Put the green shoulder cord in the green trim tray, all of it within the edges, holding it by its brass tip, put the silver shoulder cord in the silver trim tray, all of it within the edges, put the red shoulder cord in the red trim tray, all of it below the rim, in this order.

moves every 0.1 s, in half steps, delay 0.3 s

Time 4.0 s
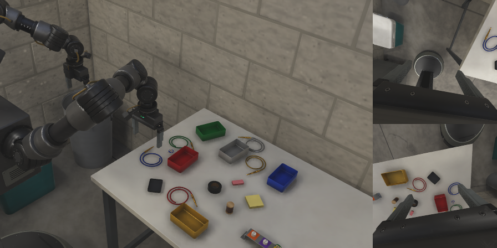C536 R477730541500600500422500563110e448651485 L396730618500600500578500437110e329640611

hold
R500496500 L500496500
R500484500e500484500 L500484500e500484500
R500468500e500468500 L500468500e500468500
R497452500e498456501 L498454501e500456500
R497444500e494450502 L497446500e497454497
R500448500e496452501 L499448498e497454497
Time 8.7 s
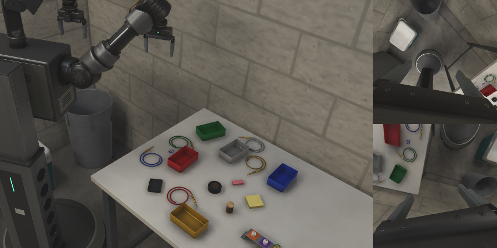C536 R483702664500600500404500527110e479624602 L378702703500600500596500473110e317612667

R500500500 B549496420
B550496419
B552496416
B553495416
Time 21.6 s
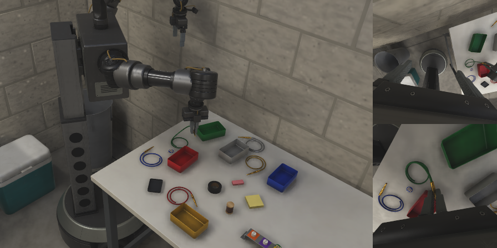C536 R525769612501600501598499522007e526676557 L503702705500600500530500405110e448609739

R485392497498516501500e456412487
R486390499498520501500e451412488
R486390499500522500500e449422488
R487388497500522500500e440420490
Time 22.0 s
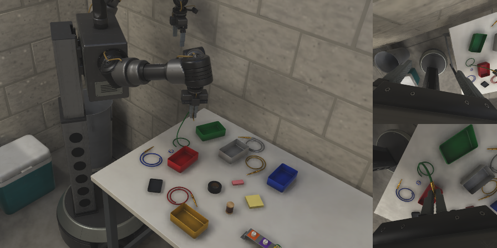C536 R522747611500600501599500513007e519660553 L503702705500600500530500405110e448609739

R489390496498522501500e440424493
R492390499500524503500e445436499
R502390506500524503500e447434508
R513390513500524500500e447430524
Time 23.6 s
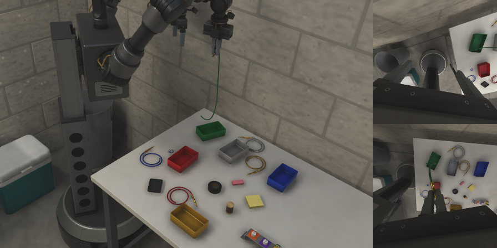C536 R543678625500600501591501458007e492612582 L503702705500600500530500405110e448609739

hold
R504500502
hold
hold
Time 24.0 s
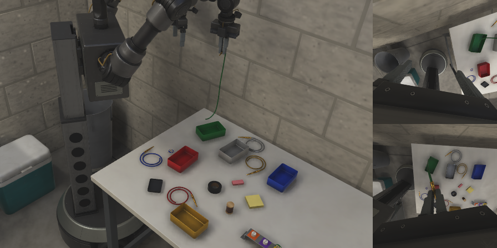C536 R549679629500600500590500457007e496614591 L503702705500600500530500405110e448609739

hold
hold
hold
hold
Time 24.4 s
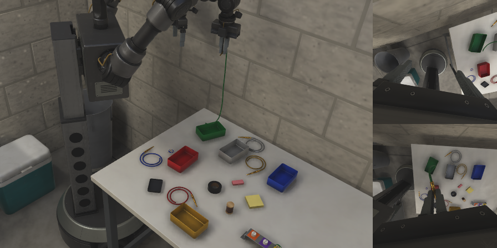C536 R549679629500600500590500457007e496614592 L503702705500600500530500405110e448609739

hold
hold
hold
hold
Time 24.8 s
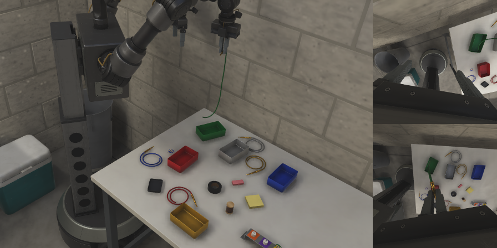C536 R549679629500600500590500457007e496614592 L503702705500600500530500405110e448609739

hold
hold
hold
hold
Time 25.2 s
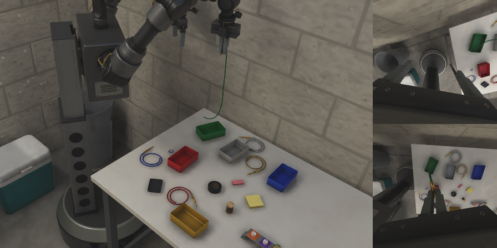C536 R549679629500600500590500457007e496614592 L503702705500600500530500405110e448609739

hold
hold
hold
hold
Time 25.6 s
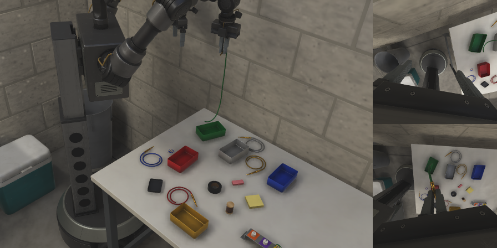C536 R549679629500600500590500457007e496614592 L503702705500600500530500405110e448609739

hold
hold
hold
hold
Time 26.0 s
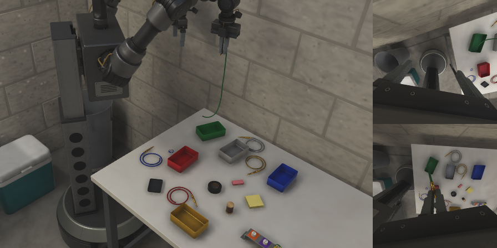C536 R549679629500600500590500457007e496614592 L503702705500600500530500405110e448609739

hold
hold
hold
hold
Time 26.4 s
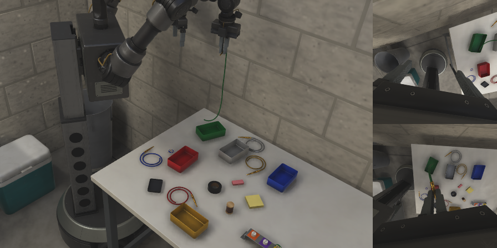C536 R549679629500600500590500457007e496614592 L503702705500600500530500405110e448609739

hold
hold
hold
hold
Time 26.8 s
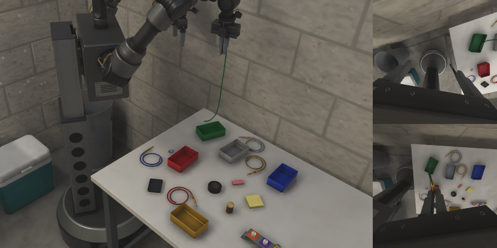C536 R549679629500600500590500457007e496614592 L503702705500600500530500405110e448609739

hold
hold
hold
hold
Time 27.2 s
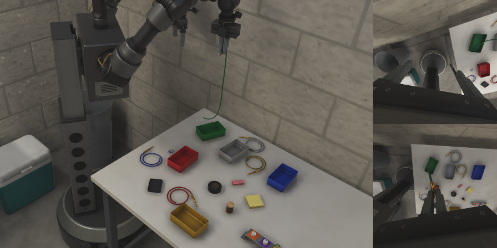C536 R549679629500600500590500457007e496614592 L503702705500600500530500405110e448609739

hold
hold
R500512500
R500526500
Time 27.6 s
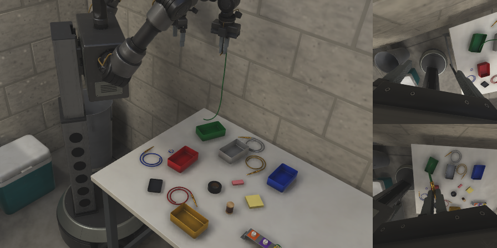C536 R549679629500600500590500457007e496614592 L503702705500600500530500405110e448609739

R502544499
R503558497
R505570496
R506572492500498500500
R509570482500492500500
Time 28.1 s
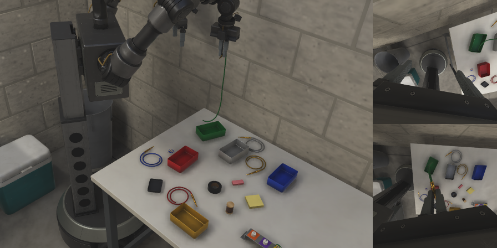C536 R550684629500600500590500457007e499616589 L503702705500600500530500405110e448609739

R510570471500484500500
R510572465503482500500
R504574468503486500500e528546456
R483578480500502500500e528548456
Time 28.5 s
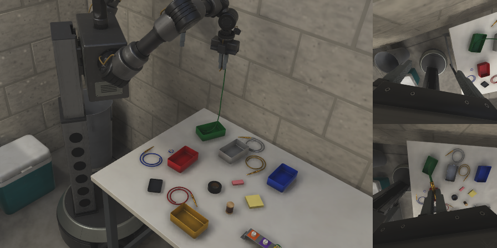C536 R551698627500600500591500459007e506623582 L503702705500600500530500405110e448609739

R458582496499520498500
R432582509500538500500
R420582520500550500500
R427584527500552500500
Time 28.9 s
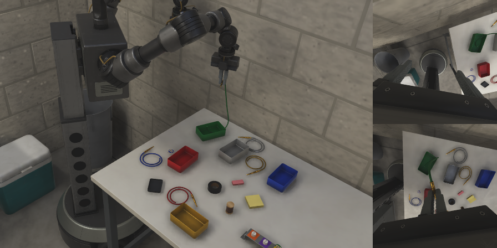C536 R551714621500600501594500466007e511631574 L503702704500600500530500405110e448609739

R443584535501548502500e534538522
R457586536501544502500e537538535
R470584536501542502500
R490582532501544502500
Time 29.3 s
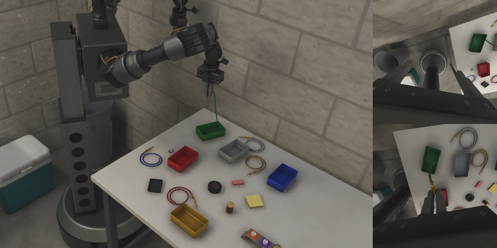C536 R537731625501600500579499439007e517640570 L503702704500600500530500405110e448609739

R512582527500546500500
R536586530500544500500
R551584533502540499500
R559584524502534499500e531580528
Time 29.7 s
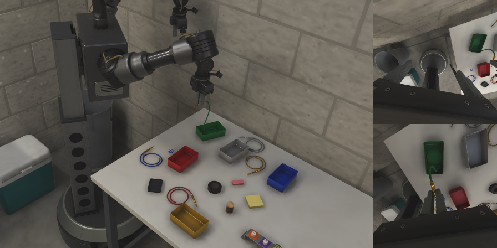C536 R531748632500600500557500418007e525649578 L503702705500600500530500405110e448609739

R560584510500528497500e527584519
R551580496499518498500e519570510
R541572490502512499500
R522564495
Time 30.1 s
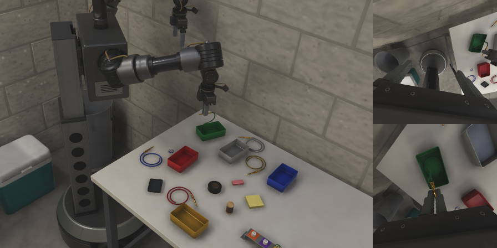C536 R540766638499600500530501405007e532664586 L503702705500600500530500405110e448609739

R503556500
R492546506499498498500
R491538508499496498500
R491530508500494500500
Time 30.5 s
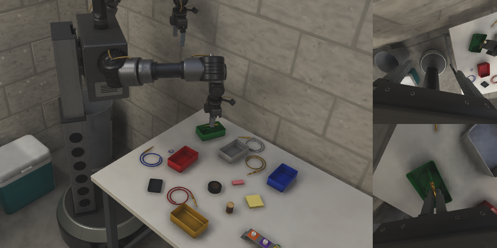C536 R548782637500600501521501402007e535677587 L503702704500600500530500405110e448609739

R491524508
R495512504
R498502501500498500500
hold
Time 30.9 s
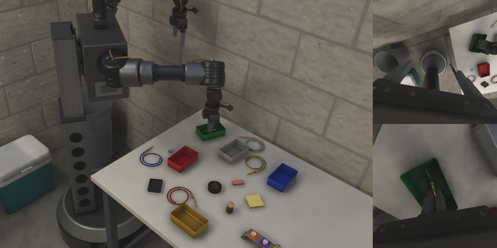C536 R546790638500600500523500403007e536683590 L503702705500600500530500405110e448609739

hold
hold
R500500500500500500513
hold
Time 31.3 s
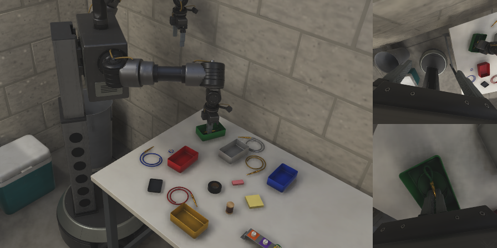C536 R546792639500600500524500403007e536685591 L503702705500600500530500405110e448609739

hold
hold
hold
hold
R499488498
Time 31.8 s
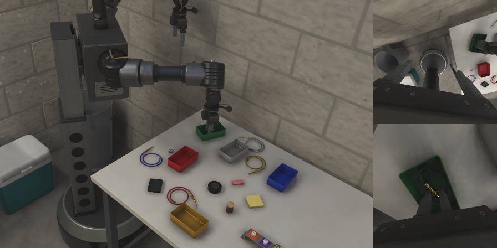C536 R546792639500600500524500403020e536685591 L503702705500600500530500405110e448609739

R499474498
R500450500
R500430500
R500412500
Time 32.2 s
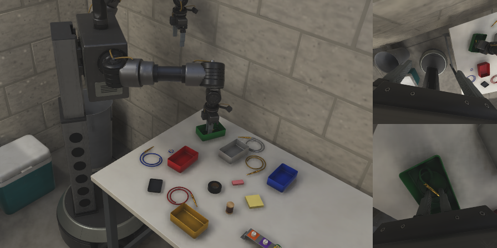C536 R546791639500600500524500403020e536684591 L503702705500600500530500405110e448609739

R506404501
R522412498500504500500
R539430496500506500500
R566452495498510501500
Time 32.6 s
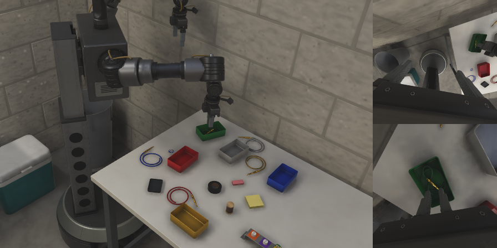C536 R546778639500600501524500403020e535675588 L503702705500600500530500405110e448609739

R587472495498514501500
R599488493500518500500
R601496494500520500500
R596510493500522500500
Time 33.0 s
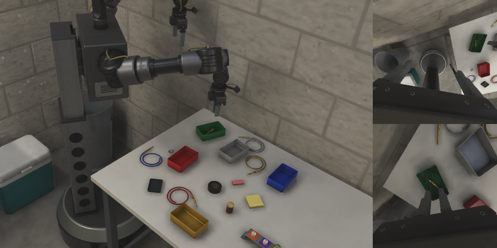C536 R553763638500600501520501402020e533666586 L503702704500600500530500405110e448609739

R587526492499522498500
R572542492500520497500
R556550495500516497500
R534544497499512498500
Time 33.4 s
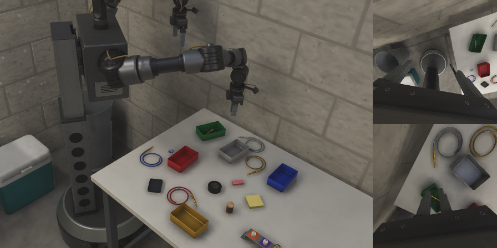C536 R574762637499600501507501400020e534669595 L503702705500600500530500405110e448609739

R520532499499508498500
R509516498
R503506500
hold
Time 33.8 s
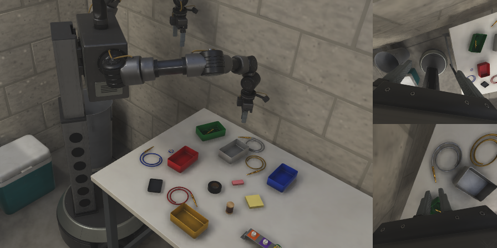C536 R586770636499600501495501400020e536679604 L503702705500600500530500405110e448609739

hold
hold
R507532499e504536507
R514566498e502566524
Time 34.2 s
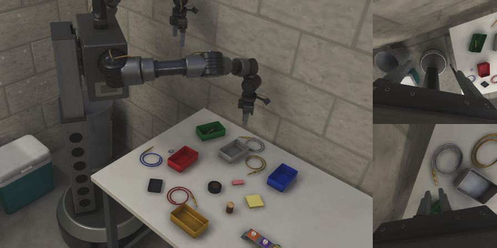C536 R587772636500600500493500400020e536681605 L503702705500600500530500405110e448609739

R517588499e499584540
R520582502e494576546
R511566501
R504546502
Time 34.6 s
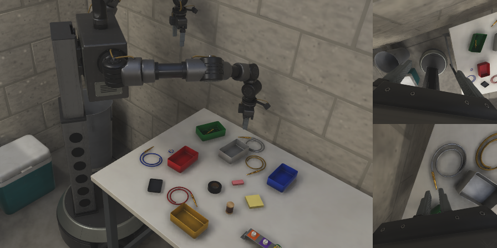C536 R589781635500600500493500400020e537688607 L503702705500600500530500405110e448609739

R500528500
R500518500
R502510499500502500500
hold
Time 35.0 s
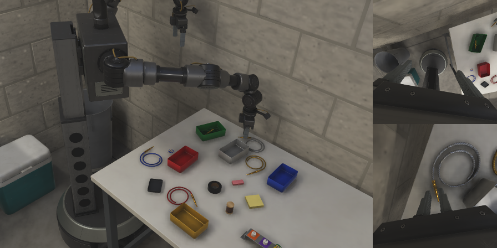C536 R591793636500600500493500400020e535701615 L503702705500600500530500405110e448609739

hold
R500500500500500500480
hold
hold
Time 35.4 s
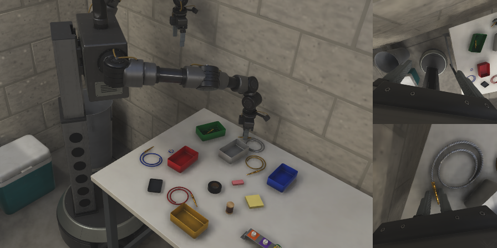C536 R591795636500600500492500400020e535703616 L503702705500600500530500405110e448609739

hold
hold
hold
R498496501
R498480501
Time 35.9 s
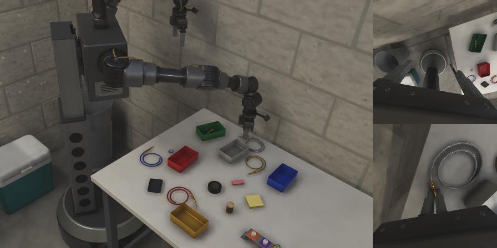C536 R591795635500600500492500400007e535703616 L503702705500600500530500405110e448609739

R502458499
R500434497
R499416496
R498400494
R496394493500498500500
